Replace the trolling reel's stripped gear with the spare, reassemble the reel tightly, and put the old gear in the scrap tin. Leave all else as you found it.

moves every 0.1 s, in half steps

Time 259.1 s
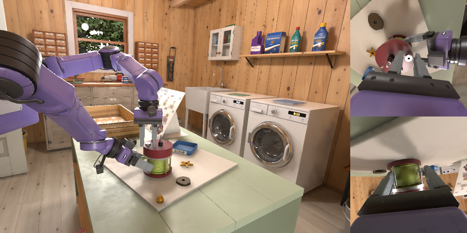C513 R475588419571556543448500586080e427503332 L477568414500600500401500485031e427491478

L500500500499348498500
L500500500500346500500
L500500500500346500500
L500500500500346500500
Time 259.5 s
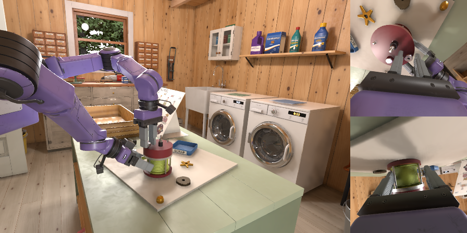C513 R475588419571556543448500586080e427503332 L477569414500600500438500422031e427493479

L500498500500348500500
L500500500500348500500e501518506
L500500500500348500500
L500500500500348500500
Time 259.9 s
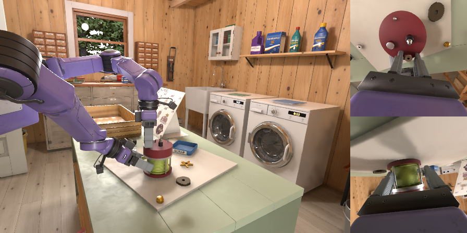C513 R475588419571556543448500586080e427503332 L477568414500600500528500404031e427495480

L499500498500348500500
L499500498500348500500
L499500498500348500500
L500500500500348500500
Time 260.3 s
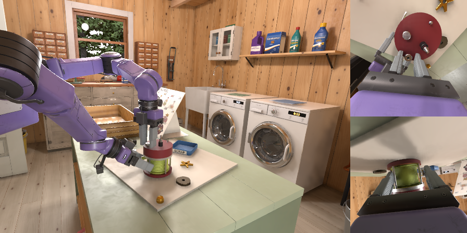C513 R475588419571556543448500586080e427503332 L477568414500600500590500457031e427497480

L500500500500348500500
L498500501501348502500
L498500501500354500500
L500500500500394500500
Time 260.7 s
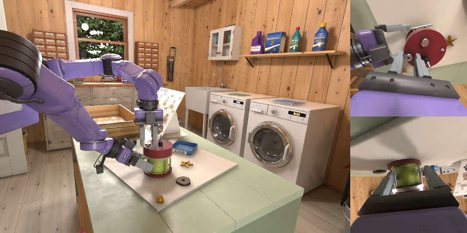C513 R475588419571556543448500586080e427503332 L477568414500600500593500537031e427499481

L500500500500440500469
hold
hold
hold
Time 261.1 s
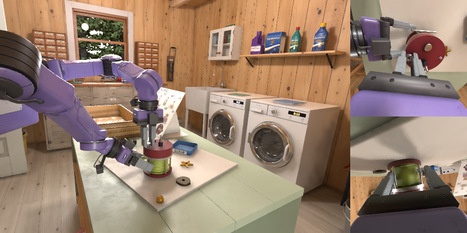C513 R475588419571556543448500586080e427503332 L476569414500600500585500552018e427500481

L500500500500508500500
L500500500500546500500
L500500500500592500500
L500500500500628500500
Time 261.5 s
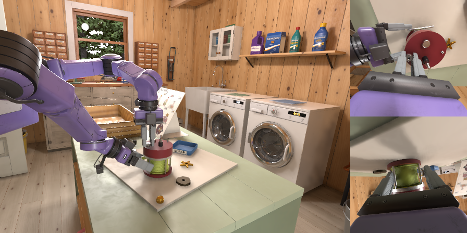C513 R475588419571556543448500586080e427503332 L476569414500600500597500526018e427499481

L500500500500646500500
L500500500500650500500
L500500500500652500500
L502500499500652500500e499490498
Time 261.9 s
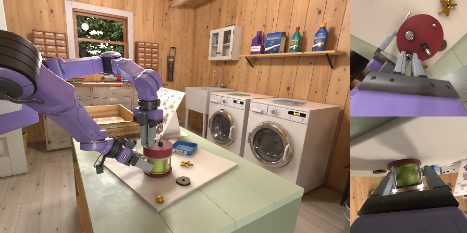C513 R475588419571556543448500586080e427503332 L476569414500600500584500446018e427497480

L502500499500652500500
L502500499500652500500
L502500499500652500500
L502500499500654500500
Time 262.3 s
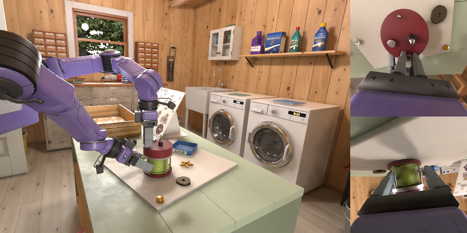C513 R475588419571556543448500586080e427503332 L476569414500600500516500401018e427495479

L502500499500654500500
L502500499500654500500
L502500499499652498500
L502500499500652500500
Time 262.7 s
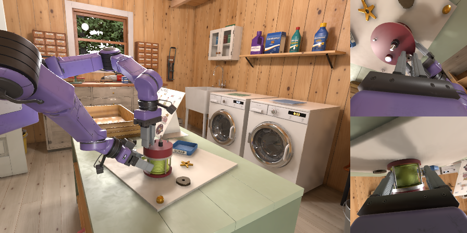C513 R475588419571556543448500586080e427503332 L476569414500600500437500423018e427493479

L502500499500652500500
L502500499500652500500
L502500499500652500500
L502500499498654501500
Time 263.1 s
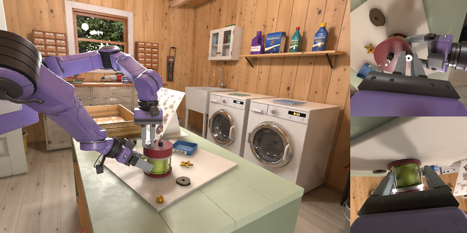C513 R475588419571556543448500586080e427503332 L476569414500600500400500496018e427491478

L501500497498654501500
L501500497500654500500
L501500497500652500500e500500500
L501500497500652500500
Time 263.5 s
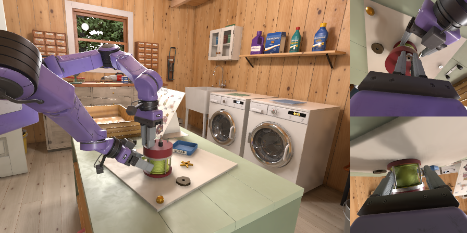C513 R475588419571556543448500586080e427503332 L476569414500600500431500572018e427489477

L500500500500652500500
L500500500500652500500
L500500500500646500500
L500500500500606500500
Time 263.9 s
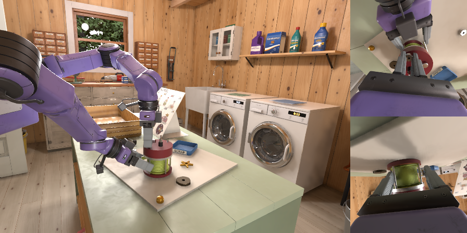C513 R475588419571556543448500586080e427503332 L477569414500600500506500600018e427489477

L500500500500560500513
hold
hold
hold
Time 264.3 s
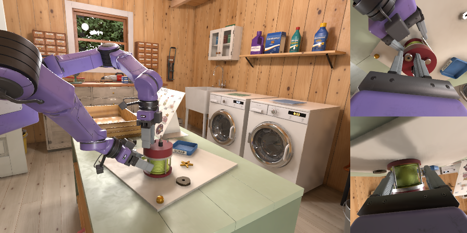C513 R475588419571556543448500586080e427503332 L477569414500600500523500597031e427489477

hold
hold
L499500498500454500500
L499500498500406500500
L499500498500368500500
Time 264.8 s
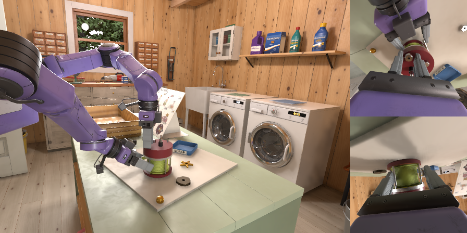C513 R475588419571556543448500586080e427503332 L476569414500600500495500600031e427489477

L500498500500354500500
L500498500500350500500
L500500500500348500500
L500500500500346500500
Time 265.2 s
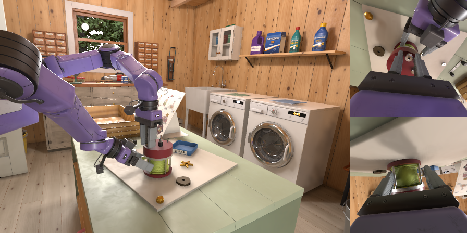C513 R475588419571556543448500586080e427503332 L476569414500600500423500564031e427490477

L500500500500346500500
L500500500500346500500
L500500500500348500500
L500500500499348498500
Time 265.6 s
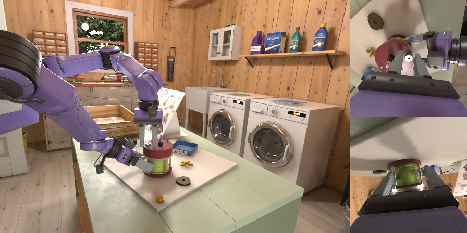C513 R475588419571556543448500586080e427503332 L476569414499600500400499494031e427491478

L500500500499348498500
L499500498500348500500e501516506
L499500498500348500500
L500500500500348500500
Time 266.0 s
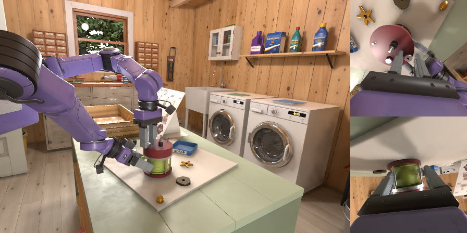C513 R475588419571556543448500586080e427503332 L477569414500600500446500416031e427493479

L500500500500348500500
L500500500500348500500
L500500500500348500500
L500500500500348500500
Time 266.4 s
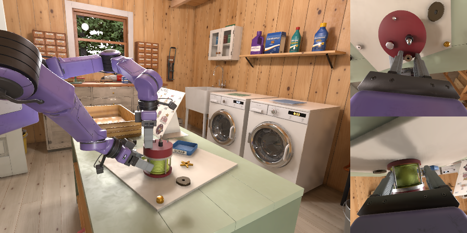C513 R475588419571556543448500586080e427503332 L477569414500600500517500401031e427495479

L500500500501348502500
L500498500500346500500
L500498500500346500500
L497500499500348500500e502520504
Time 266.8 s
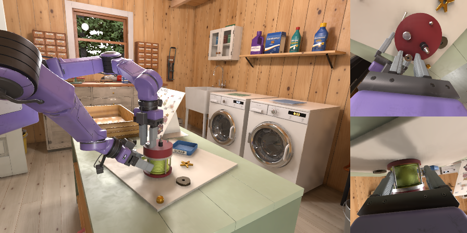C513 R475588419571556543448500586080e427503332 L477569414500600500590500457031e427497480

L499500498500348500500
L500500500501348502500
L500500500500354500500
L500500500500394500500
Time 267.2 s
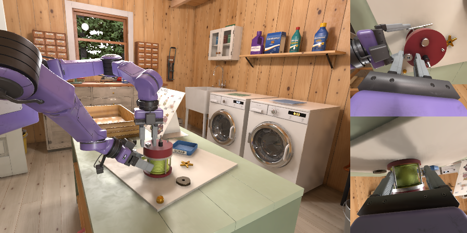C513 R475588419571556543448500586080e427503332 L477569414500600500593500537031e427500481

L500502500500440500469
L500500500
hold
hold
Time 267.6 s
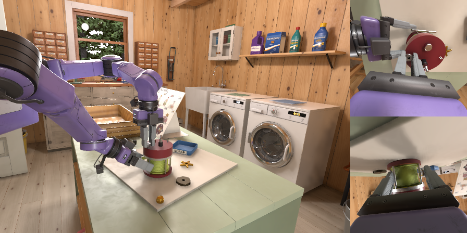C513 R475588419571556543448500586080e427503332 L477569414500600500585500552018e427500481

L500500500500508500500
L500500500500548500500
L500500500500592500500
L500500500500628500500
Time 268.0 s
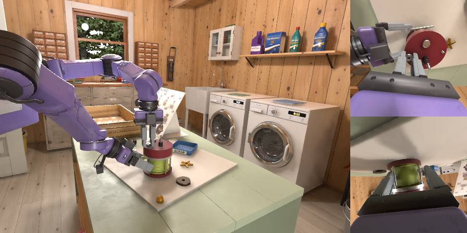C513 R475588419571556543448500586080e427503332 L477569414500600500594500534018e427500481

L500500500500644500500
L500500500500650500500
L500500500500652500500
L500500500500654500500
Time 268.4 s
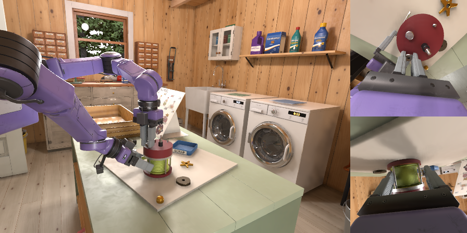C513 R475588419571556543448500586080e427503332 L476569414500600500584500446018e427497480

L502500499500654500500
L502500499500652500500
L502500499500652500500
L502500499499652498500
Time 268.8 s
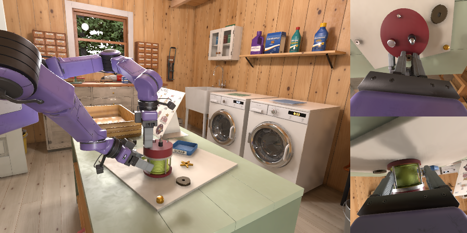C513 R475588419571556543448500586080e427503332 L476569414499600500516500401018e427495479

L502500499499654498500
L502500499499654498500
L502500499500652500500e501498497
L501500497500652500500
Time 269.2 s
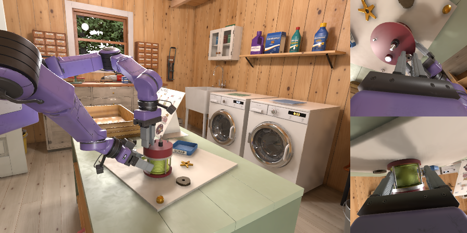C513 R475588419571556543448500586080e427503332 L476569414500600500437500423018e427493479

L501500497500652500500
L501500497498654501500
L501500497498654501500
L501500497498652501500
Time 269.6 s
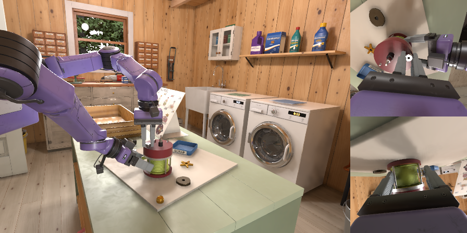C513 R475588419571556543448500586080e427503332 L476569414500600500400500496018e427492478

L501500497500652500500
L501500497500652500500
L501500497500654500500
L500500496500654500500
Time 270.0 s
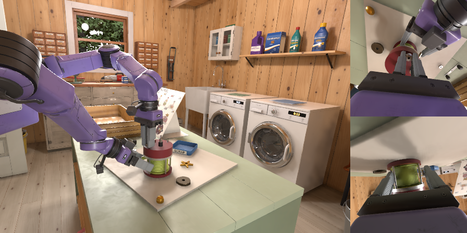C513 R475588419571556543448500586080e427503332 L477569414500600500431500572018e427490478

L499500498500652500500
L499500498500652500500
L499500498500644500500
L499500498500606500500
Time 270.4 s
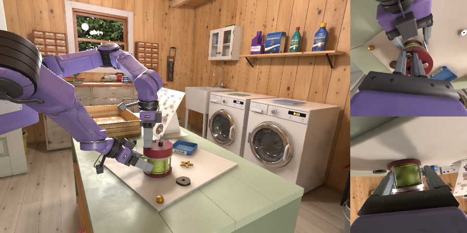C513 R475588419571556543448500586080e427503332 L477569414500600500506500600018e427489477

L499500498500560500513
hold
hold
L500500500500502500500
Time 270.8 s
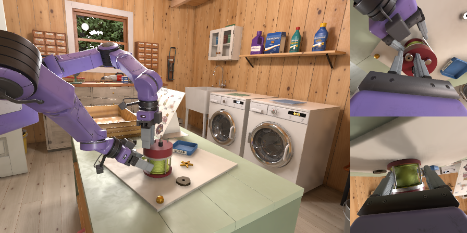C513 R475588419571556543448500586080e427503332 L477569414500600500523500597031e427488477

hold
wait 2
L500500500500452500500
L500500500500406500500
L500500500500368500500
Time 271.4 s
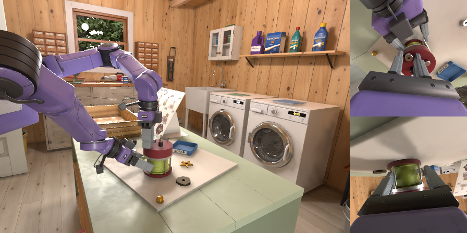C513 R475588419571556543448500586080e427503332 L477569414500600500504500600031e427488477

L500500500500354500500
L500500500500348500500
L500498500500348500500
L500498500500348500500e501514506
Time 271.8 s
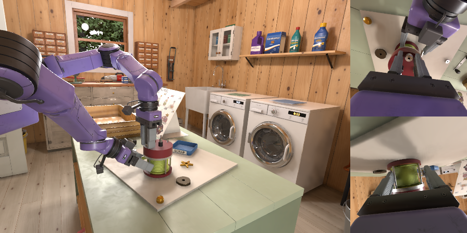C513 R475588419571556543448500586080e427503332 L477569414500600500430500571031e427489477

L500500500500348500500
L500500500500346500500
L497500499500346500500
L500500500500348500500
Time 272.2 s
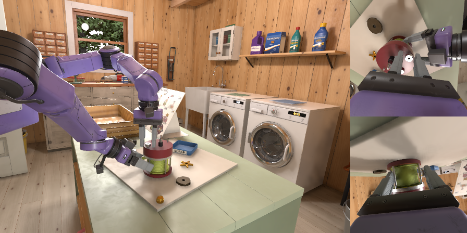C513 R475588419571556543448500586080e427503332 L477569414500600500400500495031e427491478

L500500500499348498500
L500500500500348500500
L500500500500348500500
L500500500500348500500
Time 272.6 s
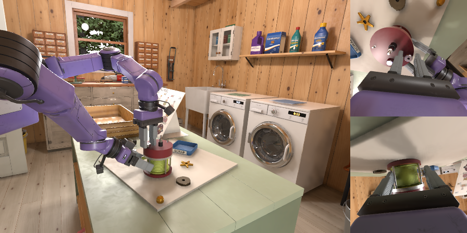C513 R475588419571556543448500586080e427503332 L477569414500600500438500422031e427493479

L500500500500348500500
L499500498500348500500
L497500499500348500500
L500498500502348499500
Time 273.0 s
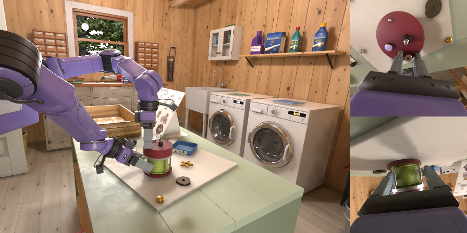C513 R475588419571556543448500586080e427503332 L477569414500600500517500401031e427495479

L500500500500346500500e501520506
L500500500500346500500
L500500500500346500500
L498500501500348500500
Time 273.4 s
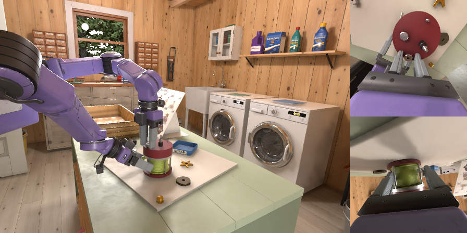C513 R475588419571556543448500586080e427503332 L477569414500600500585500448031e427497480

L500500500500348500500
L499500498500348500500
L500500500500356500500
L500500500500394500500
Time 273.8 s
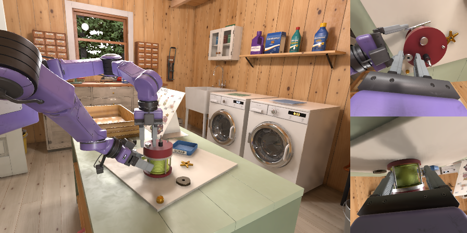C513 R475588419571556543448500586080e427503332 L477569414500600500596500528031e427500481

L498500501500440500469
hold
hold
hold
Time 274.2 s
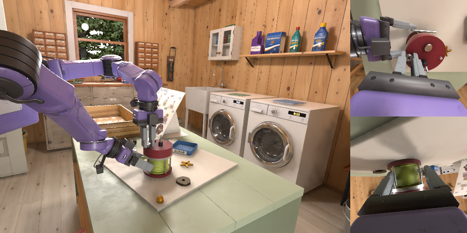C513 R475588419571556543448500586080e427503332 L476569414500600500585500552018e427500481

hold
hold
L500500500500548500500
L500500500500594500500
L500500500500632500500
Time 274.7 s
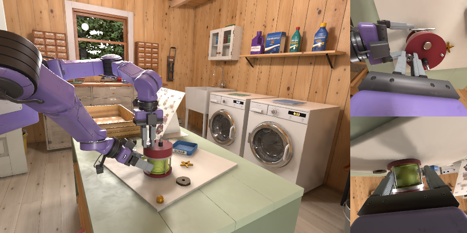C513 R475588419571556543448500586080e427503332 L476569414500600500594500535018e427500481

L500500500500646500500
L500500500500650500500
L500500500500652500500
L502500499500652500500
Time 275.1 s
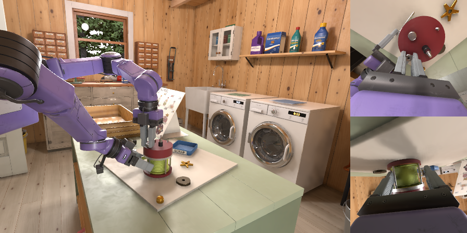C513 R475588419571556543448500586080e427503332 L476569414500600500590500456018e427497480

L502500499500654500500
L502500499500654500500
L502498499500654500500
L502498499500652500500
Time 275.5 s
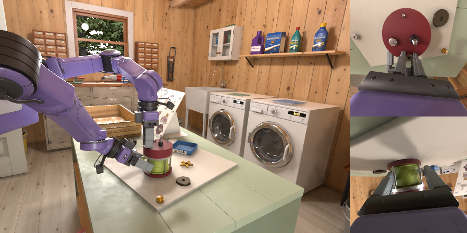C513 R475588419571556543448500586080e427503332 L476569414500600500526500403018e427495479

L502498499500652500500
L502498499499652498500e499494498
L501498497499652498500
L501498497499652498500
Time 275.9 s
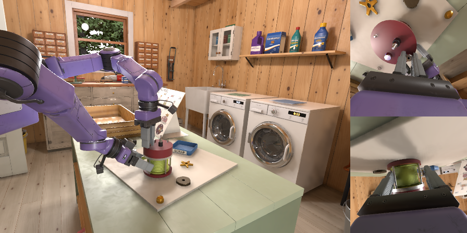C513 R475588419571556543448500586080e427503332 L476569414499600500445500416018e427493479

L501498497499654498500
L501498497499654498500
L501498497500654500500
L501498497500654500500
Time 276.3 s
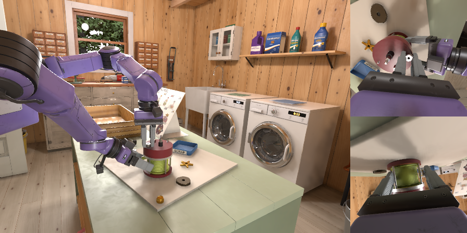C513 R475588419571556543448500586080e427503332 L476569414500600500401500485018e427491478

L501498497500654500500
L501498497500654500500
L500498500500654500500
L502500499500654500500
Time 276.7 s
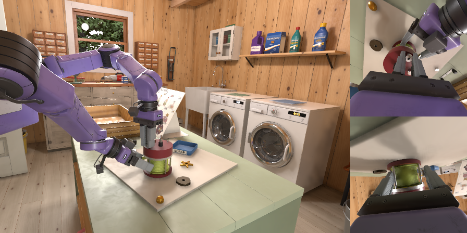C513 R475588419571556542448500586080e427503332 L476569414500600500424500564019e427490477

L502500499500654500500
L502500499500654500500
L502500499500646500500
L501500497500606500500
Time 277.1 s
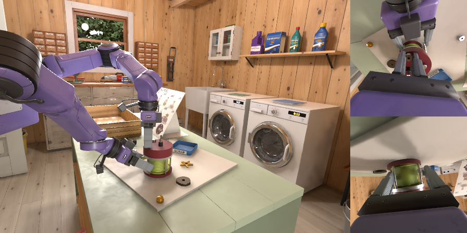C513 R475588419571556542449500586080e427503332 L476569414500600500497500600019e427488477

L499500498500560500500
hold
hold
hold
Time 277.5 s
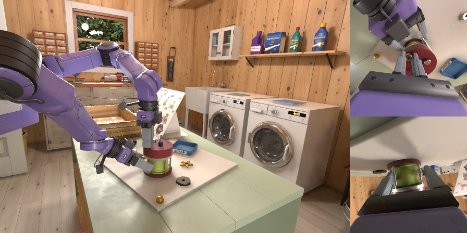C513 R475588419571556542449500586080e427503332 L477569414500600500523500597018e427488477

hold
L499500498500502500511
hold
hold
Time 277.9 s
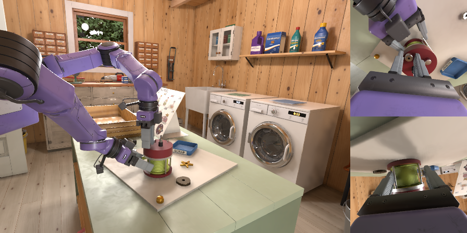C513 R475588419571556542448500586080e427503332 L476569414500600500524500597029e427488476

hold
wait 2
L500472504500490500500
L496448511500476500500
L490446526500438500500
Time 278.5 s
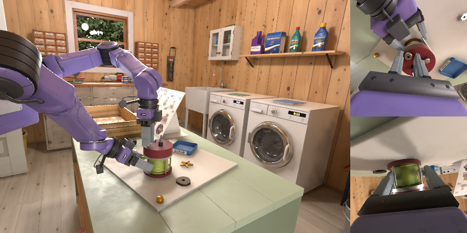C513 R475588419571556543448500586080e427503332 L476566414500600500519500598029e426486477

L480466544500402500500
L475494557498372501500e464514553
L473512562498360501500e462524558
L472524565499354503500e463530555
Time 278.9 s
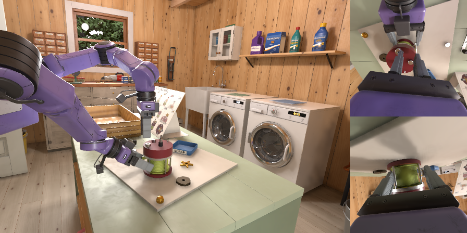C513 R475588419571556543448500586080e427503332 L473562422500600500460501592029e420487485

L472526565501352502500e462530552
L471528563501352502500
L471528563500352500500
L472528565500352500500
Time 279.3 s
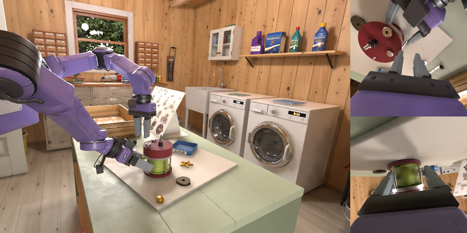C513 R475588419571556543448500586080e427503332 L469566431500600500410500543029e414492493

L472526565500352500500
L472526565501352502500
L469526564501352502500
L469528564501352502500
